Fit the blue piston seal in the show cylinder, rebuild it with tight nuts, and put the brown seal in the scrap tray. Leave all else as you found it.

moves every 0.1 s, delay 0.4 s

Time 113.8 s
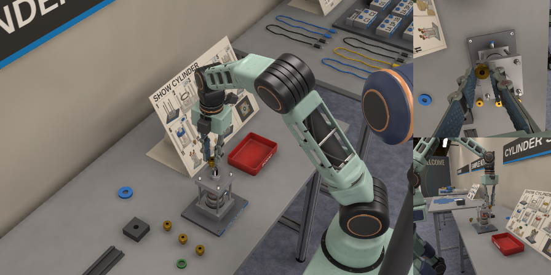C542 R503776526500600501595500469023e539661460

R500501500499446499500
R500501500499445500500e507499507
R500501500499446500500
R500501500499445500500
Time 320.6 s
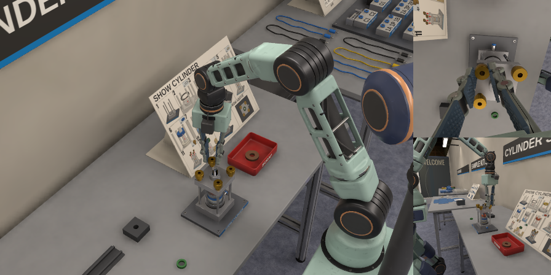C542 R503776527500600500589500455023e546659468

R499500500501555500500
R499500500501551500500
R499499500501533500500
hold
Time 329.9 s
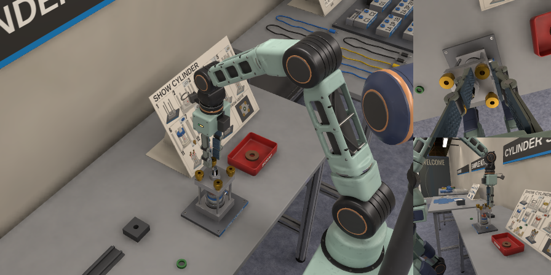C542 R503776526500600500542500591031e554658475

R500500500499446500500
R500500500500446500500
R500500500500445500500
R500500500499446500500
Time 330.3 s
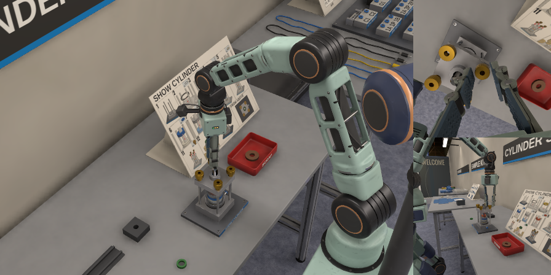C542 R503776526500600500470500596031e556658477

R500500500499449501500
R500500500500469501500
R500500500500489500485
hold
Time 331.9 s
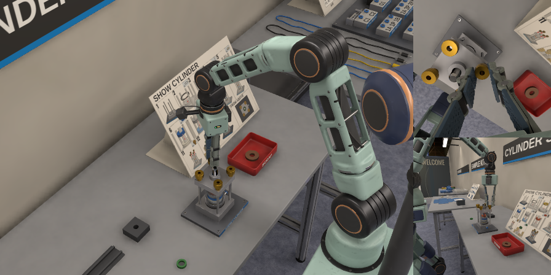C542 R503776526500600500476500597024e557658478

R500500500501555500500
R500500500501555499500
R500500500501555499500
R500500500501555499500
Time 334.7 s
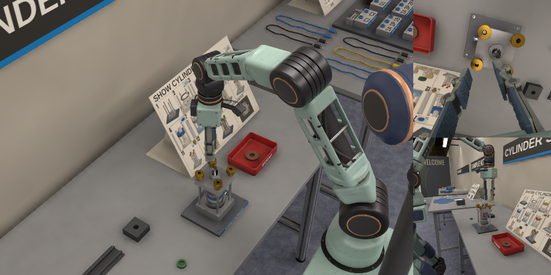C542 R501765520500600500506500400040e547656458

R486525460499448500500
R488532465499448500500
R489536468499449500500
R490537470499449500500
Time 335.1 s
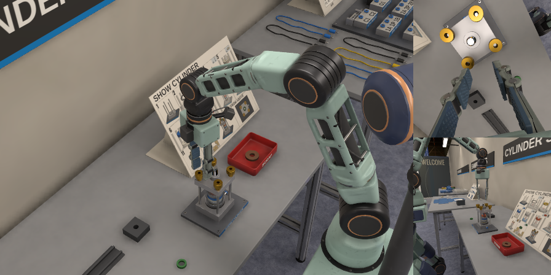C542 R495768504501600500568500426040e551654455

R490538469499448500500
R489538470499448500500
R490538470499448500500
R490537470499449501500
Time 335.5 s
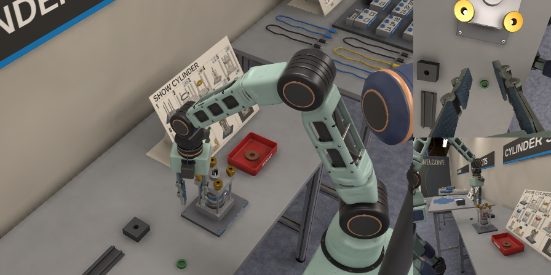C542 R489784487501600501600499505040e545657455

R490535471499450501500
R492530476499449500500
R494522483499453500500
R497511491499471501500
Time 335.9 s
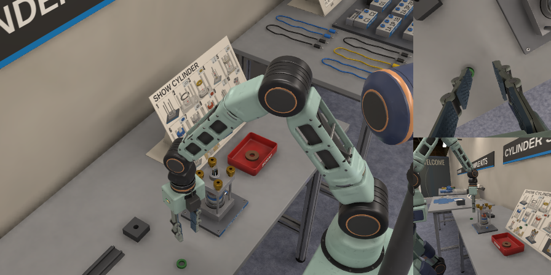C542 R485799476501600501574499568040e538661456

hold
hold
R500500500
R500501500
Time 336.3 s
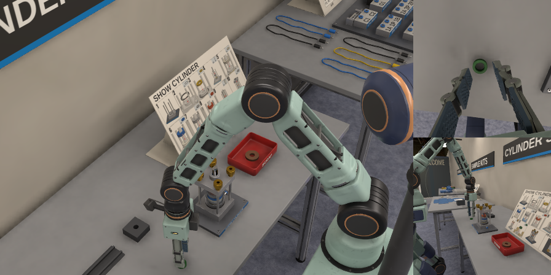C542 R482811466500600501509500600040e529668461

R500507500
R500512500
R499513500
R500510500500500500479
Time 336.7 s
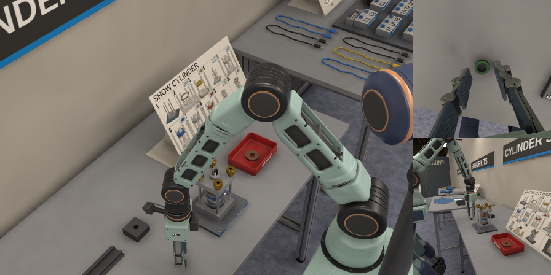C542 R482811466499600500508500600040e530668461

R500505500
hold
hold
hold
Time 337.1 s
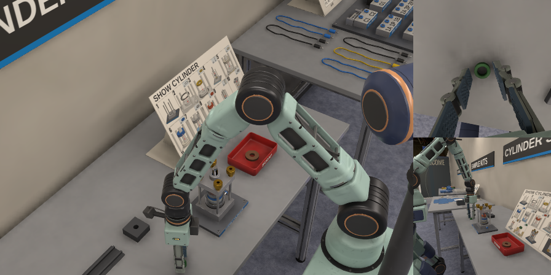C542 R482815466500600500508500600040e527671462

hold
hold
R500491501
R500481502
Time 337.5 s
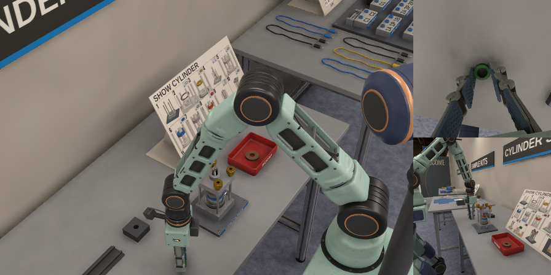C542 R482816466499600500508500600027e526671462

R503474506500502500500
R506470512500504499500
R509465520500506499500
R513462526500508499500
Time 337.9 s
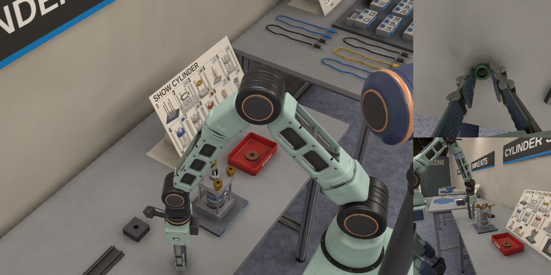C542 R482813466499600500508500600027e527670462

R515461530500510500500
R514462531500511500500
R514463531500512499500
R514462532500512499500
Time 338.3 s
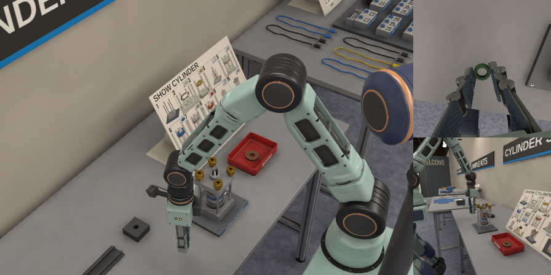C542 R485799473500600501515500599027e537663462

R515463532500512499500
R515465533500512499500
R517470536500511500500
R519477539500510500500
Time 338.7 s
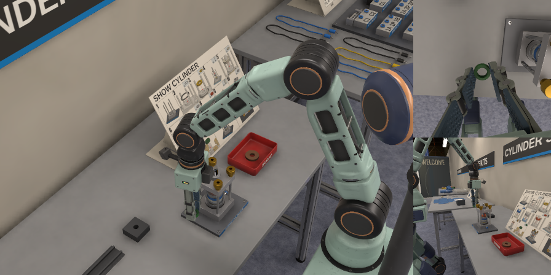C542 R491782486499600500532500595027e550655462

R519485540500509499500
R517492537500508499500
R512504525501505500500
R507513513501503500500
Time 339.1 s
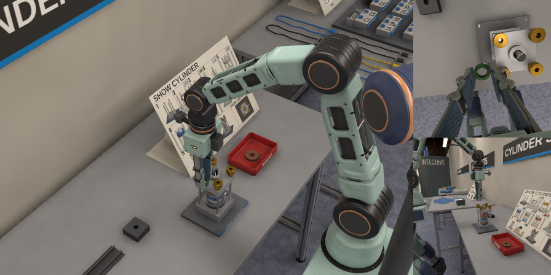C542 R500767504499600500549500587027e561651462

R502512505
hold
R500500500
hold
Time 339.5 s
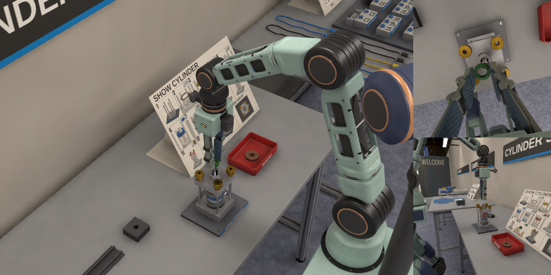C542 R505767515500600500557500582027e561652466

R500501500
R500505500
R500510500
R499513500
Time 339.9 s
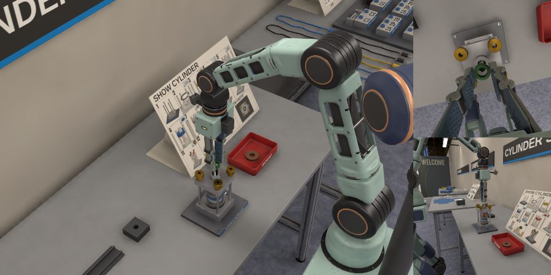C542 R505769515500600500557500582027e560653466

R499515500
R500514499
R501511499
R500506500
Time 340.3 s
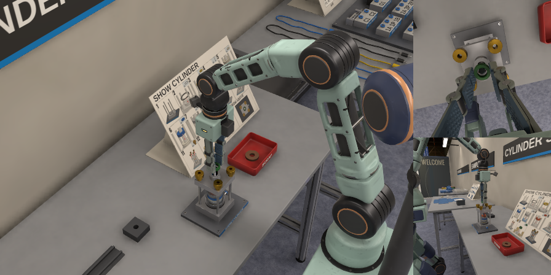C542 R505771515500600500557500582027e559653467

hold
R500501500
hold
R500501500500500500513
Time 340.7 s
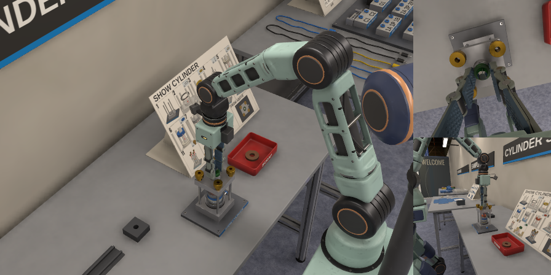C542 R505777515500600500557500582027e557655469

hold
R500500500
R500492500
R500483501500500500540
R500475501500500500540
R500471500500500500540
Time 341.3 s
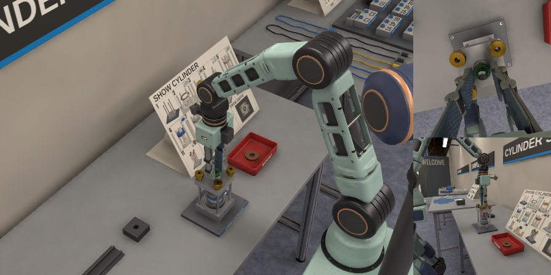C542 R505777515500600500557500582035e557655469

R500467500500500500540
R500464500500500500529
R499460500
R499458500
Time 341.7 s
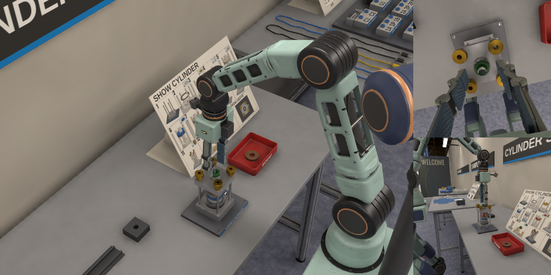C542 R505769515500600500557500582064e561652466

R500465500
R500476500
R500488500
hold
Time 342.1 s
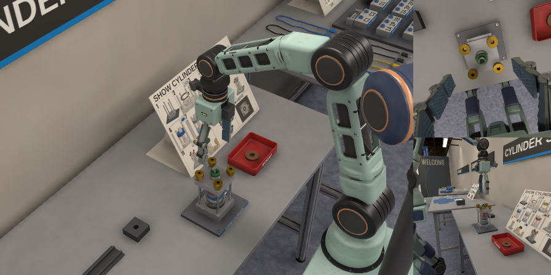C542 R505752515499600501557500582100e566650461

hold
hold
hold
hold
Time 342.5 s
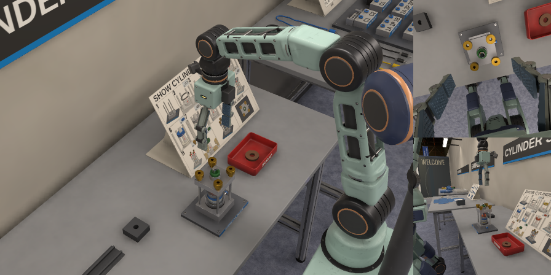C542 R505743515500600501557500582100e568649460

hold
hold
hold
hold
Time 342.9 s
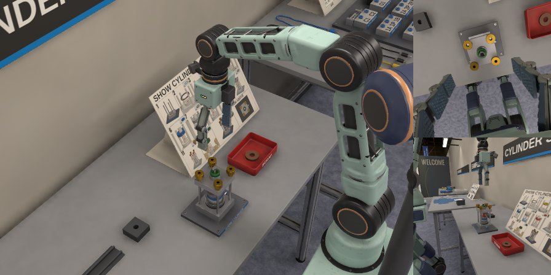C542 R505743515500600500557500582100e568649460

hold
hold
hold
hold
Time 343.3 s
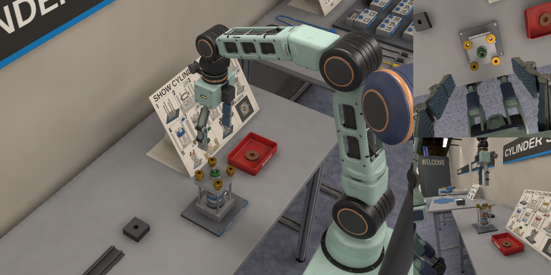C542 R505743515500600500557500582100e568649460

done
